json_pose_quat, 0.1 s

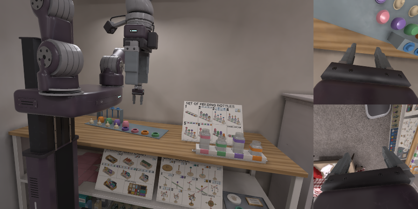R 330 -246 440, 0 0 -100, 0 100 0, 94. L 55 727 204, -1 0 -100, -100 8 1, 56. Base. Camera 456 -681 455, -16 97 -17, 98 17 5
{"right": {"position": [0.330, -0.246, 0.440], "rotation": [0.001, 0.000, -1.000, 0.001], "gripper": 0.094}, "left": {"position": [0.055, 0.727, 0.204], "rotation": [0.002, 0.679, -0.734, -0.002], "gripper": 0.056}, "base": [0.000, 0.000, 0.000]}

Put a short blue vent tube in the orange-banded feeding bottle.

{"right": {"position": [0.331, -0.247, 0.440]}, "base": [-0.057, 0.001, 0.003]}
